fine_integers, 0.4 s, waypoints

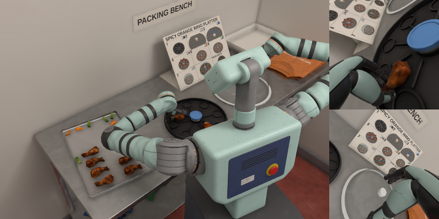R 423 -332 241, 0 0 -100, 100 0 0, 81, tips 13 -10 103, 18 89 104, 3 90 105. L 508 24 20, 2 -1 -100, -82 57 -2, 20, tips 13 -24 104, 18 -57 105, 4 -57 105. Base. Camera -468 505 1024, 68 -31 -66, -42 -91 -1
42337,-33231,24133,-22193,-22199,11,8060,1259,-1034,10330,1784,8897,10428,338,8962,10529,50833,2366,2020,-14576,27686,-239,2026,1272,-2385,10369,1782,-5675,10537,382,-5666,10504,0,0,0

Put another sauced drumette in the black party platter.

42358,-33201,24117,-22200,-22217,14,8060,1258,-1031,10331,1785,8896,10429,337,8961,10529,50889,2414,2564,-14575,27687,-240,2200,1283,-2231,10424,1785,-5660,10537,385,-5674,10501,-1,1,0
